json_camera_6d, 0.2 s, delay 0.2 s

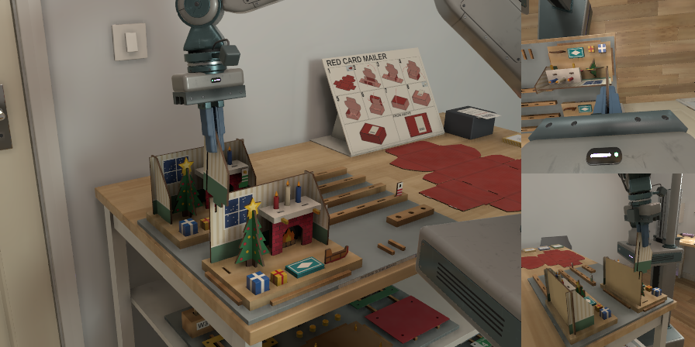R -76 -48 942, 8 97 22, -82 19 -54, 3. Camera 549, 1 -93 -36
{"arm": {"position": [-0.076, -0.048, 0.942], "rotation": [0.568, 0.134, -0.812, -0.819, 0.191, -0.541], "gripper": 0.003}}

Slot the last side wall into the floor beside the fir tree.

{"arm": {"position": [-0.079, -0.054, 0.946], "rotation": [0.559, 0.008, -0.829, -0.815, 0.189, -0.548], "gripper": 0.000}}
